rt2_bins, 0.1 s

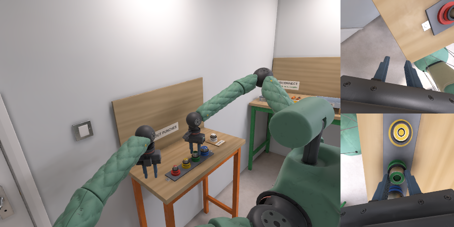R 624 -75 60, 0 0 -100, 94 33 0, 35. L 598 268 107, 0 0 -100, -68 -74 0, 35. Base. Camera -60 674 673, 72 -61 -33, -67 -74 -9

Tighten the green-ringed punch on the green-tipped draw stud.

0 128 128 128 128 128 128 153 128 128 128 128 128 128 174 128 128 128
